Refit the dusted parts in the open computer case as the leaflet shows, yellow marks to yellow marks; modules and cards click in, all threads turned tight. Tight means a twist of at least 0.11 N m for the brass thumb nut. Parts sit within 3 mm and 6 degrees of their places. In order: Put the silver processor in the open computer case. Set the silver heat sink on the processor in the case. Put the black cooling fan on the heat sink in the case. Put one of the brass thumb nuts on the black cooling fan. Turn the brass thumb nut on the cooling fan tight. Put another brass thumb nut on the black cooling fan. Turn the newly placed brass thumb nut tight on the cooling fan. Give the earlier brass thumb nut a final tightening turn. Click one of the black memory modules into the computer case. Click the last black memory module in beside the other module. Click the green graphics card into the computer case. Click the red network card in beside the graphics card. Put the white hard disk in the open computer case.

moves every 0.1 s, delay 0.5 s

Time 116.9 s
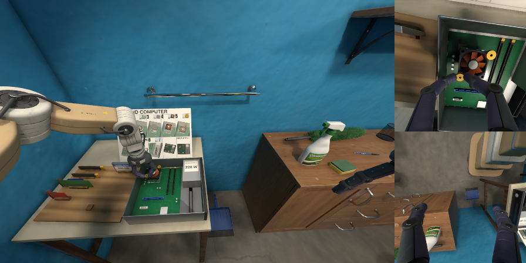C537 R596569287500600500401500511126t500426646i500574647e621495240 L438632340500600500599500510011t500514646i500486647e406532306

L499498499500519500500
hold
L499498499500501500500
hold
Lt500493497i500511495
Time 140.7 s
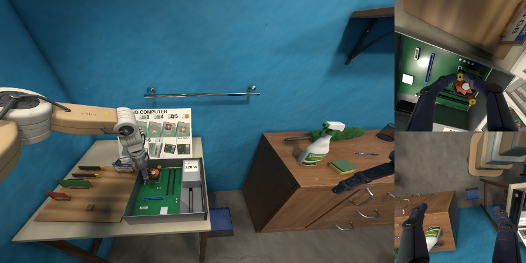C537 R596569287500600500401500511126t500426646i500574647e622496240 L438632341500600500461500592009t500513645i500487646e407533306

L500498498500533500500e500502501
L500498498500533500500
L499498499500532500500
L499498499500532500500e500501501
L500498498500530500500
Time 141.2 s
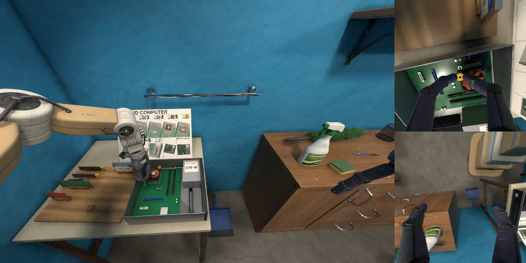C537 R596570287500600500401500511126t500426646i500574647e622496240 L438633340500600500518500598009t500513645i500487646e407534306

L499498498500520500500
hold
hold
hold
L499498499500511500500
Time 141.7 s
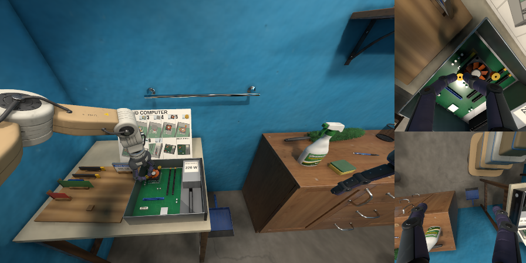C537 R596570287500600500401500511126t500426646i500574647e622496240 L438633341500600500569500572009t500513645i500487646e407534306

L499498499500521500500e499504501
L500498498501517500500
hold
hold
L499498499500508500500
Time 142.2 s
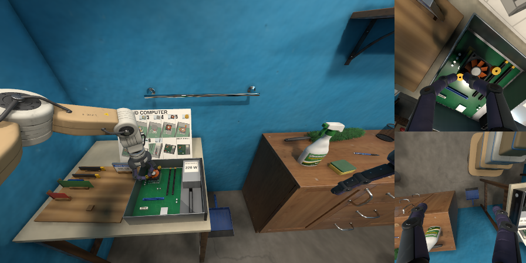C537 R596570287500600500401500511126t500426646i500574647e622496240 L438633340500600500578500562009t500513645i500487646e407534306

L499498499500517500500
L499498499500521500500
L499498499500519500500
L499498499500513500500
hold
